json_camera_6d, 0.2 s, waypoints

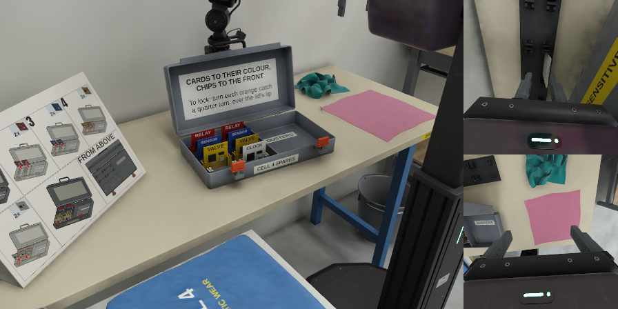R 386 -450 1301, 0 85 53, 86 -28 44, 110. L -34 -221 1342, 3 87 50, 56 40 -73, 32. Base. Camera 638, 0 -85 -53
{"right": {"position": [0.386, -0.450, 1.301], "rotation": [-0.517, -0.452, 0.727, 0.856, -0.276, 0.437], "gripper": 0.110}, "left": {"position": [-0.034, -0.221, 1.342], "rotation": [0.830, -0.298, 0.472, 0.557, 0.397, -0.729], "gripper": 0.032}, "base": [0.000, 0.000, 0.000]}

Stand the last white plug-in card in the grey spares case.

{"right": {"position": [0.386, -0.450, 1.301], "rotation": [-0.517, -0.452, 0.727, 0.856, -0.276, 0.437], "gripper": 0.110}, "left": {"position": [-0.029, -0.202, 1.348], "rotation": [0.851, -0.283, 0.443, 0.525, 0.423, -0.738], "gripper": 0.032}, "base": [0.000, 0.000, 0.000]}
